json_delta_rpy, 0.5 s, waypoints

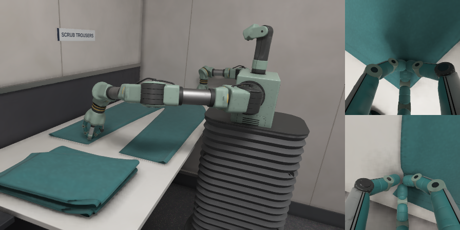R 397 -636 814, 0 0 -100, 100 -1 0, 6, tips 0 -13 145, 8 4 144, -9 5 144. L 709 310 815, 34 0 -94, -48 -86 -17, 0, tips 0 13 141, 5 3 143, -4 3 142. Base. Camera 25 1210 1299, 29 -91 -31, -94 -33 8

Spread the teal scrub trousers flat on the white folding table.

{"right": {"position": {"x": -0.7, "y": -0.3, "z": -0.1}, "rotation": {"roll": 0.0, "pitch": 0.3, "yaw": 0.5}, "grip": 0.10, "thumb": {"thumb_x": 0.0, "thumb_y": 14.1, "thumb_z": -7.3}, "index": {"index_x": -15.0, "index_y": -8.3, "index_z": -11.4}, "middle": {"middle_x": 14.8, "middle_y": -8.2, "middle_z": -11.0}}, "left": {"position": {"x": -3.1, "y": 0.0, "z": -0.2}, "rotation": {"roll": 0.1, "pitch": -0.1, "yaw": 0.0}, "grip": 0.23, "thumb": {"thumb_x": 0.0, "thumb_y": -18.4, "thumb_z": -12.1}, "index": {"index_x": -33.7, "index_y": 13.2, "index_z": -30.8}, "middle": {"middle_x": 34.1, "middle_y": 14.4, "middle_z": -31.3}}, "base": {"forward": 0.1, "left": 0.0, "turn_left": 0.0}}
